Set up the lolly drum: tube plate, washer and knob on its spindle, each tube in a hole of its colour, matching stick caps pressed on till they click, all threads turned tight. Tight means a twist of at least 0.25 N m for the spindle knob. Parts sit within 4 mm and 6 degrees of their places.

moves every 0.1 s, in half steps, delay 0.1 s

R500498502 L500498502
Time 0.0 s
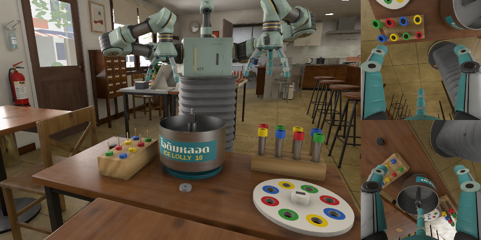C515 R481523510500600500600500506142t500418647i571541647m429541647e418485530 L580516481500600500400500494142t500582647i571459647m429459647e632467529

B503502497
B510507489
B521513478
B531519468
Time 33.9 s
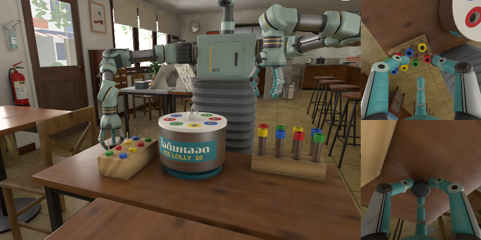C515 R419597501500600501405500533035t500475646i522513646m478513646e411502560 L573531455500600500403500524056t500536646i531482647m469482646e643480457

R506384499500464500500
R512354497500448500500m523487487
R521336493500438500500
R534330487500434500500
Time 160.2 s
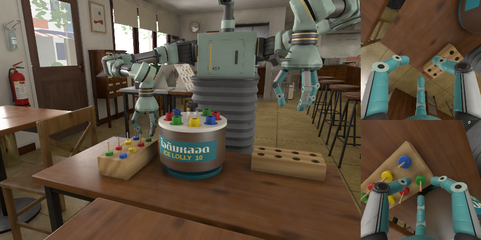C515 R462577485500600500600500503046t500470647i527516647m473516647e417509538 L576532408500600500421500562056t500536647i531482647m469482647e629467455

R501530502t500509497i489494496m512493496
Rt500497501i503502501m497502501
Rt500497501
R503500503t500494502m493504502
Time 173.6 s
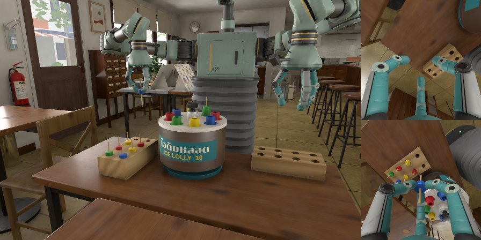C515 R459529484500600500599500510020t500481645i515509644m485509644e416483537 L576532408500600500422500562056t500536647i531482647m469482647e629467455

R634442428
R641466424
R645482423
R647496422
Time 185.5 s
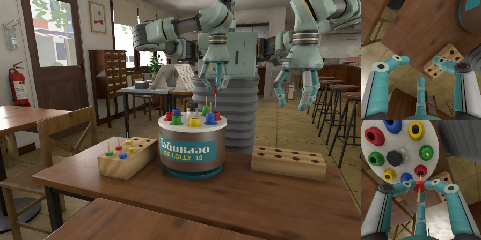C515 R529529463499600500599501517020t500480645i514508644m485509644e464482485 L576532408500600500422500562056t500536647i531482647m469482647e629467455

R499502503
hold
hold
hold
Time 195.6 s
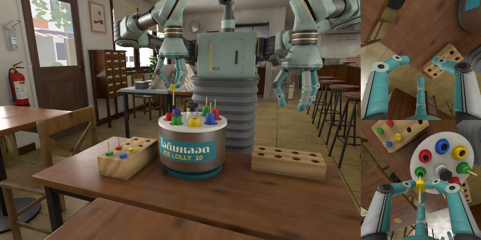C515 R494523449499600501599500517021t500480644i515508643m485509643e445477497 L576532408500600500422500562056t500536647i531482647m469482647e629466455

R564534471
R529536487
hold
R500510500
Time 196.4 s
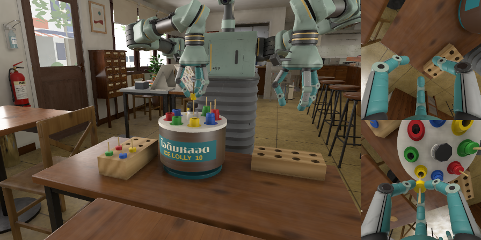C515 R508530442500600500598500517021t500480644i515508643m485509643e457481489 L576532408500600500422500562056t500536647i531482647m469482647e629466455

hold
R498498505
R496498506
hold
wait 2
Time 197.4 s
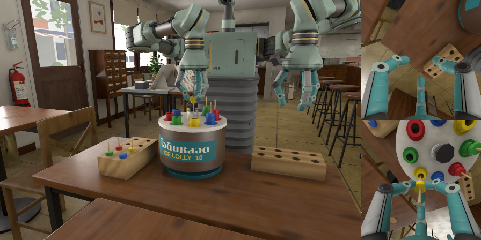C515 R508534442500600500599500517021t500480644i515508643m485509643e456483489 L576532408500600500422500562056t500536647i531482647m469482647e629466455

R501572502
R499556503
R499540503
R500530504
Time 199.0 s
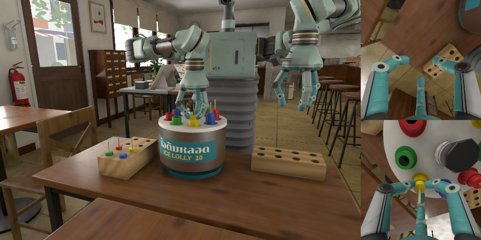C515 R508548442500600500598500517021t500479644i515509643m485509643e456493489 L576532408500600500421500562056t500536647i531482647m469482647e629466455

R502494504
hold
hold
hold
hold
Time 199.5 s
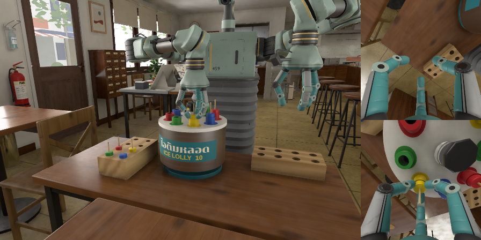C515 R508548442500600500599500517021t500479644i515509643m485509643e456493489 L576532408500600500422500562056t500536647i531482647m469482647e629466455

R499494503t500505498i494497497m506496497
Rt500500501i499500500m501500500
R499492503t500499500i501501500m499501500
R499488503t500498500i502501500m498501500
R499468503t500497499i503502500m497502500
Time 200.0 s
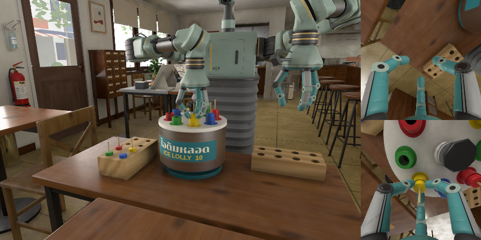C515 R508547442500600500598500517025t500477645i516509644m483510644e456493489 L576532408500600500422500562056t500536647i531482647m469482647e629466455

R497446503t500491500i509505501m491505501
R484422507t500489501i512507502m488507502
R464408512500502500500t500491501i511506502m489506502
R425414523t500494502i508504502m493504502
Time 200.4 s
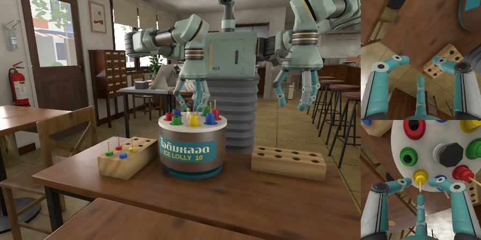C515 R507538442500600500599500517044t500468645i525515645m474515645e456488489 L576532408500600500422500562056t500536647i531482647m469482647e629466455

R387432532500504500500t500497501m496502501
R356456541i503502501e410478572
R342476544500504500500
R339500547500504500500m499501500
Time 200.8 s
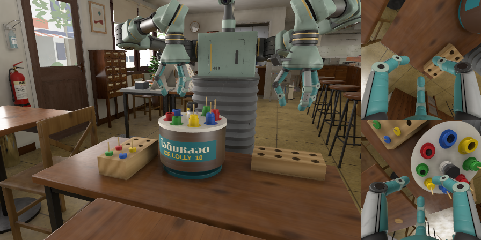C515 R489528447500600500599500516056t500464647i531518646m469517646e445480497 L576532408500600500422500562056t500536647i531482647m469482647e629466455

R343522545500504500500
R356556541500504500500
R376588537
R403620529501504502500
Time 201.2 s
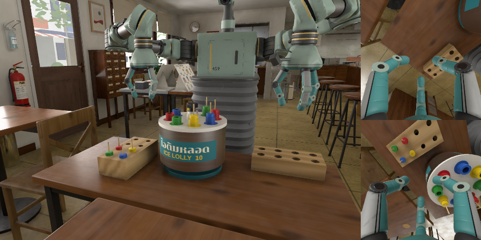C515 R464533453500600499599500513057t500464647i532518647m469518646e429482513 L576531408500600500422500562056t500536647i531482647m469482647e629467455

R429640522501504502500
R454644514
R474636510500504500500
R488610508
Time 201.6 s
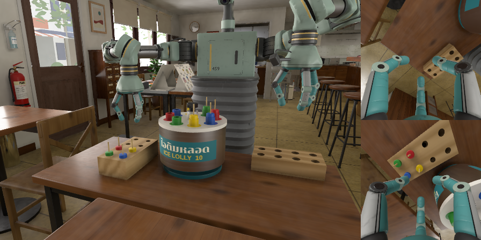C515 R452555457500600500599500511057t500464647i532518647m469518646e423494521 L576532408500600500422500562056t500536647i531482647m469482647e629467455

R498580505
R502544504
R503520501
hold
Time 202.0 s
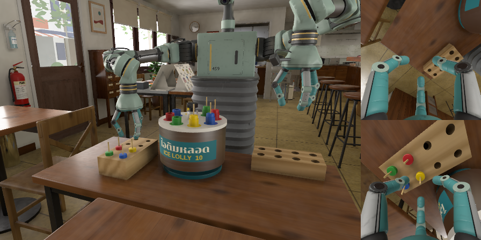C515 R451569457500600500599500510057t500464647i532518647m469518646e423503522 L576532408500600500422500562056t500536647i531482647m469482647e629467455

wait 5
R503498501
hold
hold
hold
R501526502t500504500i496498500m503498500
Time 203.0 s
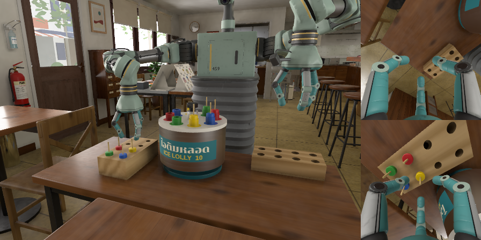C515 R451569457500600500599500510057t500464647i532518647m469518646e423504522 L576532408500600500422500562056t500536647i531482647m469482647e629467455

R501556502t500505500m504498500
R502576504t500505500i496497500m504498500
R501574502t500505500i496497500m504498500
R501550502t500501500i499499500m500499500
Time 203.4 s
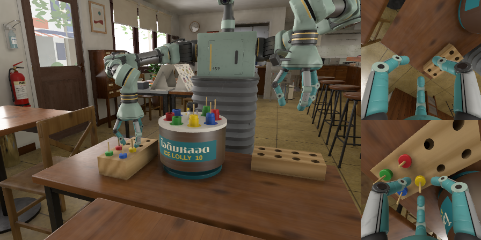C515 R451578457500600500599500510048t500469647i528516647m472516646e424508522 L576532408500600500422500562056t500536647i531482647m469482647e629467455

R501526502t500505498i493497498m506496498
Rt500501500i498499500m502499500
Rt500505499i493496498m506497498
Rt500510497i487493495m512493495
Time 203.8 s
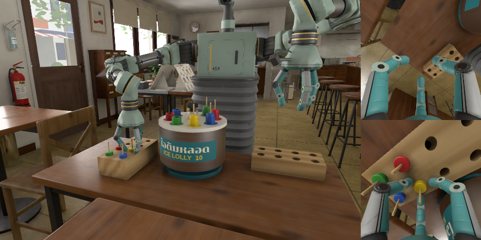C515 R451583457500600500599500510039t500472646i524514646m476514646e425511522 L576532408500600500422500562056t500536647i531482647m469482647e629467455

Rt500516494i481489491m518490492
Rt500514495m516491493
Rt500511496i488493494m512493495
R502484504
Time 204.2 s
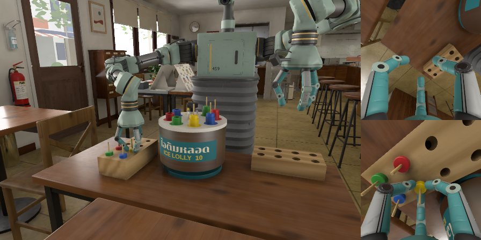C515 R451583457500600500599500510021t500480644i515509642m484509642e425511522 L576532408500600500422500562056t500536647i531482647m469482647e629467455

R502462504
R501428502
R501394502m512493494
R503366503
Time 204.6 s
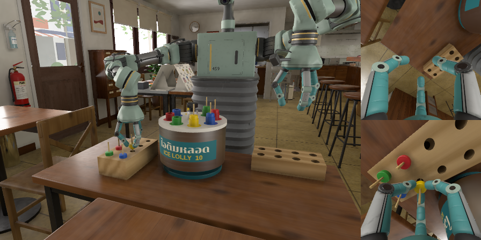C515 R451577457500600500599500510021t500481644i515509643m484509643e424509522 L576532408500600500422500562056t500536647i531482647m469482647e629467455

R509348505
R518338510
R529336515
R547342525
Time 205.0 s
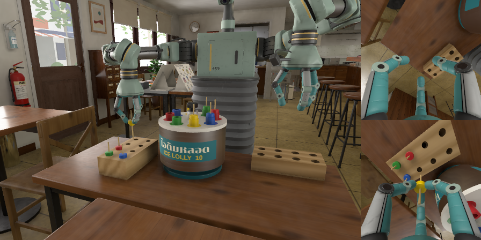C515 R453552458500600500599500510021t500481644i515509643m485509643e423496522 L576532408500600500422500562056t500536647i531482647m469482647e629467455

R567352535
R591374544
R613400556
R631434565
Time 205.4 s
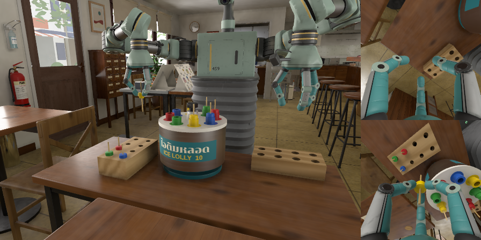C515 R464529463500600499599500510021t500481644i515509643m485509643e424483521 L576532408500600500422500562056t500536647i531482647m469482647e629467455

R641462572
R644484575
R646496574
R638506571
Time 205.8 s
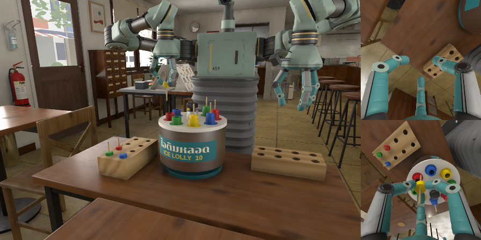C515 R486523474500600499599500510021t500481644i515509643m485509643e429479514 L576532408500600500422500562056t500536647i531482647m469482647e629467455

R620512562
R590522547
R554534531
R525534515
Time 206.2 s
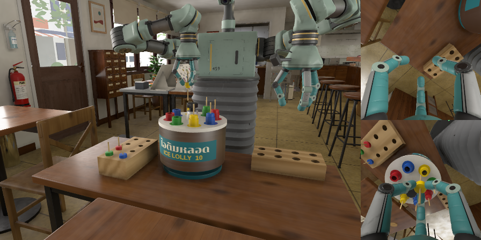C515 R505526483499600500599501510021t500481644i515509643m485509643e439482502 L576532408500600500422500562056t500536647i531482647m469482647e629467455

R508524507
hold
hold
hold
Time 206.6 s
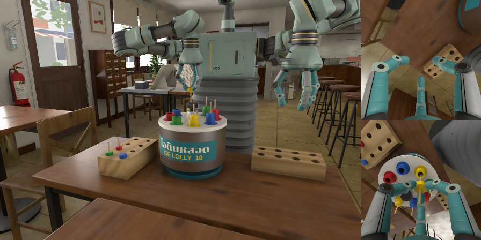C515 R507530485500600500599500510021t500481644i515509643m485509643e441486500 L576532408500600500422500562056t500536647i531482647m469482647e629467455

hold
R500520500i489493495m512492494
R502544499
R502570499
R501580502
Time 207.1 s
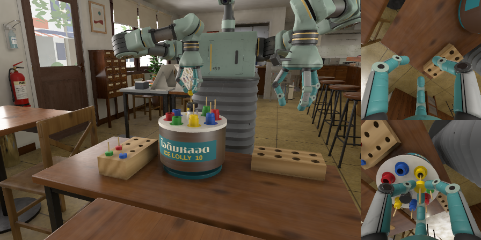C515 R507534484500600500599500510021t500480644i515509643m485509643e441489500 L576532408500600500422500562056t500536647i531482647m469482647e629467455

R501572502
R501556502
R501540502
R499530503
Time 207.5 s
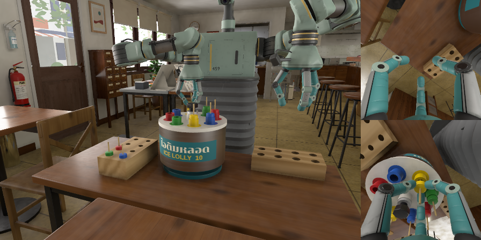C515 R507546484500600500599500510021t500480644i515509644m485509643e440497500 L576532408500600500422500562056t500536647i531482647m469482647e629467455

R499526503
R499524503
R499524503
R499520503i488493494m511493494
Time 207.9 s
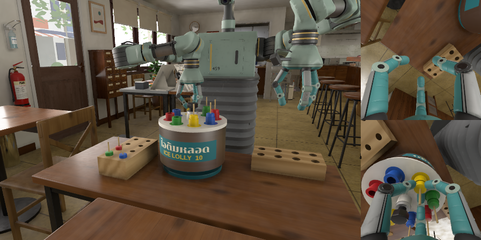C515 R508548484500600499599500510021t500480644i515509643m485509643e440499501 L576531408500600500422500562056t500536647i531482647m469482647e629467455

R499506503
R499494503
R499492503
hold
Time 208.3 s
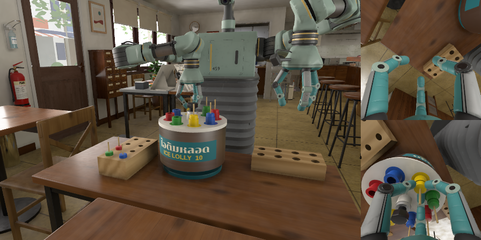C515 R507548484500600500599500510021t500480644i515509643m485509643e440499501 L576532408500600500422500562056t500536647i531482647m469482647e629467455

hold
hold
hold
hold
R499496503
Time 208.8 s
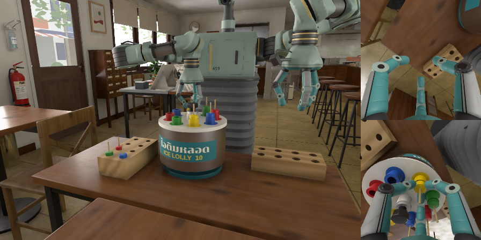C515 R507548484500600500599500510021t500480644i515509643m484509643e440499500 L576532408500600500422500562056t500536647i531482647m469482647e629467455

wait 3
R499496503t500505498i494496497m506496497
R499494503t500500499i499500500m501500500
R499492503t500499500i501501500m499501500
R501488502t500498500i502501500m498501500
R501470502t500497500i503502500m497502500
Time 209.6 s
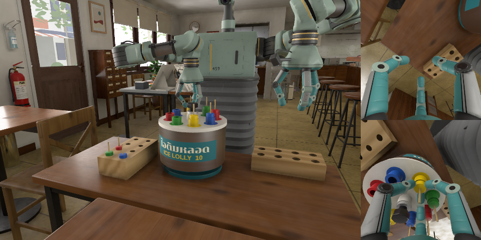C515 R507547484500600500599500510024t500478644i516509644m483510644e440499501 L576532408500600500422500562056t500536647i531482647m469482647e629467455

R498448501t500491501i509505501m492505501
R486424498t500488501i512507502m489506502
R464412492t500490501i511506502m489506502
R425418481t500494501i508504502
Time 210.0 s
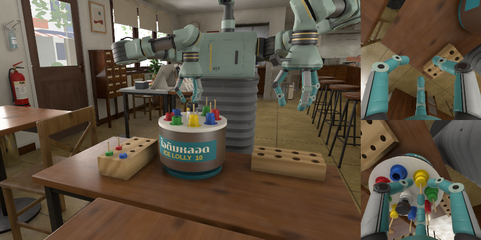C515 R507541484500600500599500510040t500471645i523514645m477514645e440494500 L576532408500600500422500562056t500536647i531482647m469482647e629467455

R389434469t500497501m496502501
R361454460m498501501
R346470456i501501500
R341484456
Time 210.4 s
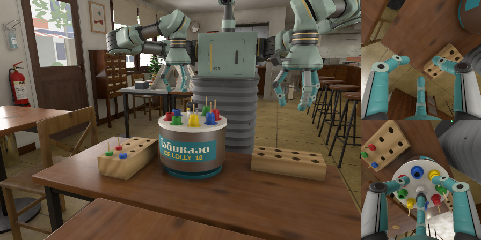C515 R492529479500600500599500510055t500464646i531517647m470518646e430485511 L576532408500600500422500562056t500536647i531482647m469482647e629467455

R341498456m499500500
R345514454
R348534455
R360562458
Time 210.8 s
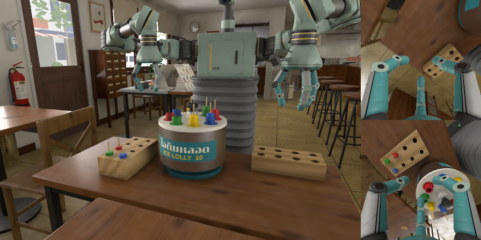C515 R466528471501600500599499510056t500464646i531518647m469518647e422482525 L576532408500600500422500562056t500536647i531482647m469482647e629467455

R374588465
R400616473
R425636479
R450642488
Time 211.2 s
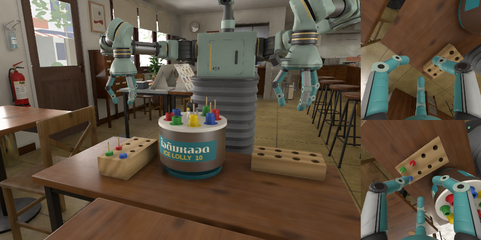C515 R444541465501600501599499510057t500464646i531518647m468518646e418488530 L576532408500600500422500562056t500536647i531482647m469482647e629467455

R473634493
R488608499
R498578501
R501544502
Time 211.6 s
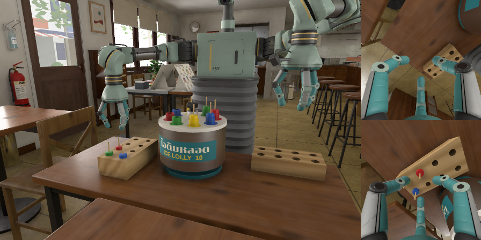C515 R437563463501600501599499510057t500464646i531518647m468518646e418499531 L576532408500600500422500562056t500536647i531482647m469482647e629467455

hold
hold
hold
hold
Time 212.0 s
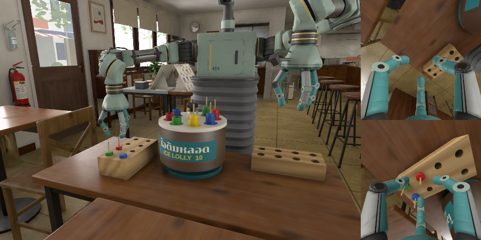C515 R437569463500600500599500510057t500464646i531518647m468518646e419502531 L576532408500600500422500562056t500536647i531482647m469482647e629467455

hold
hold
R503498501
hold
R504496500
R503496501
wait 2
R503526501t500504500i496498500m504498500
R503556501t500505500
R502576504i496497500m504498500
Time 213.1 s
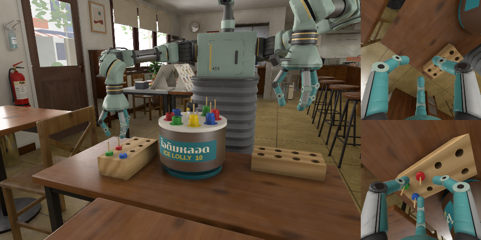C515 R437570462500600500599500510055t500465646i531518647m469518646e419503530 L576532408500600500422500562056t500536647i531482647m469482647e629467455

R502574504t500504500i496497500m504498500
R502550504t500502500i498499500m502499500
R502526504t500507498i491495497m509495497
Rt500502499i497498499m503498499
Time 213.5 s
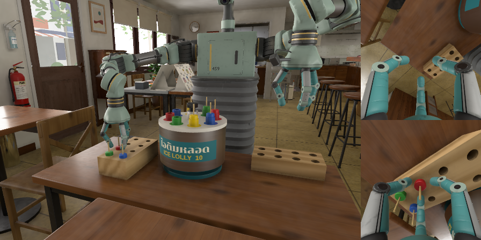C515 R437582462500600500599500510044t500470646i526515647m473515646e420509530 L576532408500600500422500562056t500536647i531482647m469482647e629467455

Rt500508498i490494497m510494497
Rt500498502i503502502m498502502
Rt500497502m497502502
R503498501t500494502
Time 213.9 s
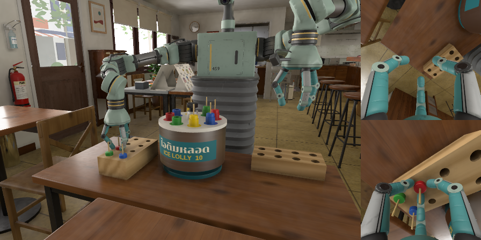C515 R437583463500600500599500510030t500476645i519511645m480511645e420509530 L576532408500600500422500562056t500536647i531482647m469482647e629467455

Rt500501501i498499501m502499501
Rt500511501i491495501m509495501
Rm510494500
Rt500504498i494497498m505497498
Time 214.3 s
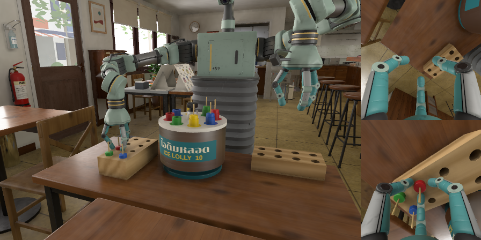C515 R437583462500600500599500510032t500476647i521512647m479512647e420509530 L576532408500600500422500562056t500536647i531482647m469482647e629467455

Rt500509495i488493493m512493493
Rt500515492i481489488m518489489
R501498502t500516493i481489489m519489489
R501476502t500515493
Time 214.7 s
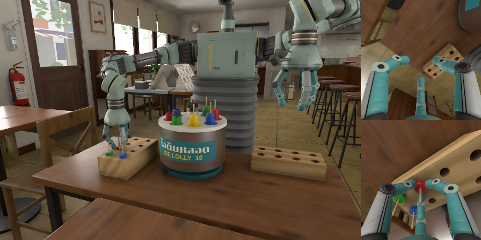C515 R437583462500600500599500510021t500481646i516509646m484509646e420509530 L576532408500600500422500562056t500536647i531482647m469482647e629467455

R503448501
R503406501i483489490
R503376503
R508350503
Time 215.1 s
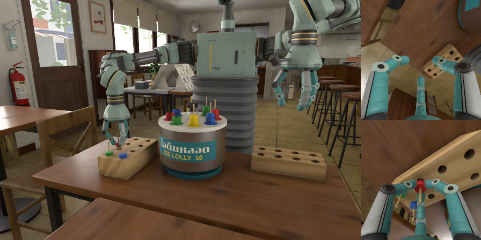C515 R437574462500600500599500510020t500481646i515509646m485509646e419503531 L576532408500600500422500562056t500536647i531482647m469482647e629467455

R512338503
R523332503
R536334501
R560342501
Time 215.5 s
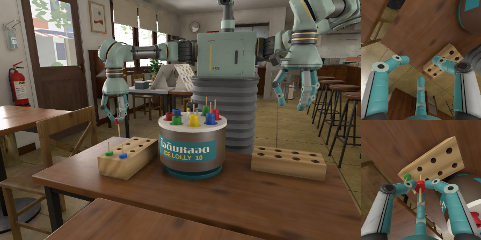C515 R439552462500600500599500510020t500481646i515509646m485509646e418494531 L576531408500600500421500562056t500536647i531482647m469482647e629467455

R584356501
R615390502
R642424503
R657460503
